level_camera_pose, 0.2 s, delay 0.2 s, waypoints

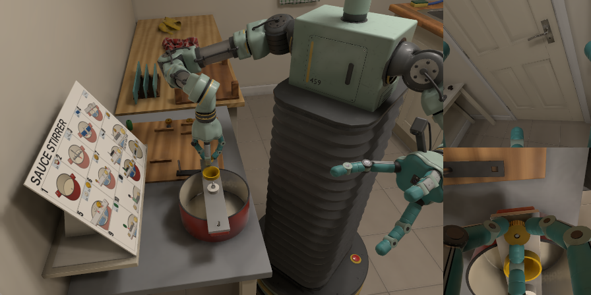R -63 662 791, 0 100 0, 87 0 -49, 22, tips 0 -19 146, 16 9 146, -18 10 147. L 228 394 345, -88 7 -47, -47 -7 88, 142, tips 0 82 147, 71 -41 147, -71 -41 147. Base. Camera 788, -2 62 79, 100 3 0
R484665448500600500587500451022t500500500i500500500m500500500 L557598336412507453453493588142t500500500i500500500m500500500 B500500500

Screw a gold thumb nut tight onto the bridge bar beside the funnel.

R485665448500600500543500410009t500499500i501500500m499500500 L557599336412507453453493588142 B501500500
